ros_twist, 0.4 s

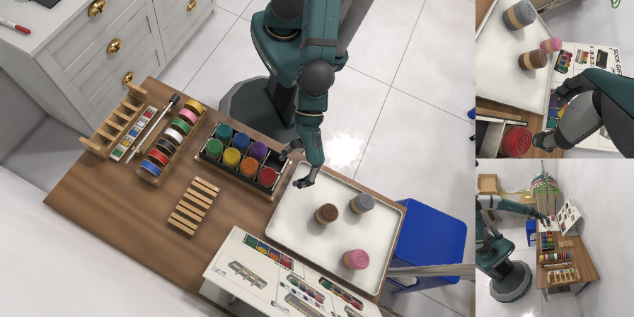R 314 512 936, 46 4 -89, -12 99 -1, 59, tips 15 10 125, 21 83 126, 4 83 125. Base. Camera 589 676 1632, -21 -32 -92, -91 40 7

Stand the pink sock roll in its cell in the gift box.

twist: {linear: {x: -0.064, y: 0.223, z: -0.002}, angular: {x: 0.01, y: 0.05, z: 0.19}}
gripper: {position: 0.059}
thumb: {thumb_x: 0.000, thumb_y: 0.000, thumb_z: 0.000}
index: {index_x: 0.000, index_y: 0.000, index_z: 0.000}
middle: {middle_x: 0.000, middle_y: 0.000, middle_z: 0.000}
cmd_vel: {linear: {x: 0.000, y: 0.000}, angular: {z: 0.000}}
